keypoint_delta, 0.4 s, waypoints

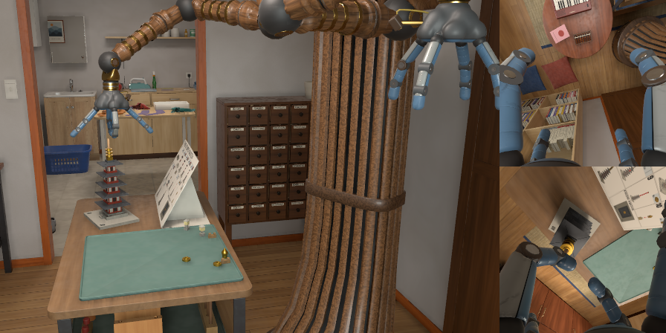R -527 375 1888, -1 100 -4, 41 -3 -91, 35, tips 0 -27 163, 146 0 158, 0 27 163, -146 0 158. L 393 114 1007, 0 100 0, -72 0 70, 195, tips 0 110 179, 110 0 179, 0 -110 179, -110 0 179. Base. Camera 721, 0 25 97, 100 -1 0

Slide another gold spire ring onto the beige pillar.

R595556405499499497502500508t500500500i500500500m500500500r500500500 L500500500 B500500500
